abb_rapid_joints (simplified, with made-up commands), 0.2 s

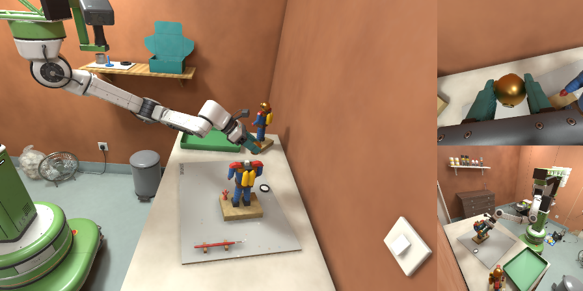R joints -29 56 76 89 165 61 -49, 1062 -113 220, 81 -14 -57, -17 -99 0, 46. Torso joints 506. Base. Camera 808 -863 699, 12 84 -53, 99 -10 6
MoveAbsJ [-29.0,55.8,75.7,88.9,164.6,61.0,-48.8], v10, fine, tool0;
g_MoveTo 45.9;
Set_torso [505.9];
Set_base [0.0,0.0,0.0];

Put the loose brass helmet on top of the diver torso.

MoveAbsJ [-26.6,64.4,83.5,92.5,163.9,69.6,-64.6], v300, fine, tool0;
g_MoveTo 36.0;
Set_torso [504.4];
